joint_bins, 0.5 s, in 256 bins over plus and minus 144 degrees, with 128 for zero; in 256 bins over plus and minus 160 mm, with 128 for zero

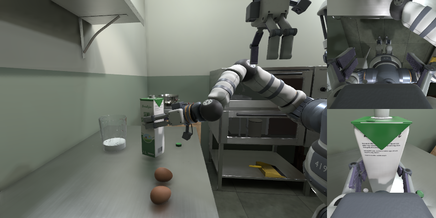R joints 135 2 45 89 -123 -77 121, 590 -127 150, 85 -45 -27, -47 -88 -1, 66. L joints 164 4 66 56 -25 -115 52, 279 40 346, 0 0 -100, 0 -100 0, 120. Torso joints 442. Camera 479 507 309, 12 -98 -17, -99 -12 -1

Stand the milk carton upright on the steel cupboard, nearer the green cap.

127 127 127 128 127 128 129 133 128 128 128 128 128 128 128 255 128
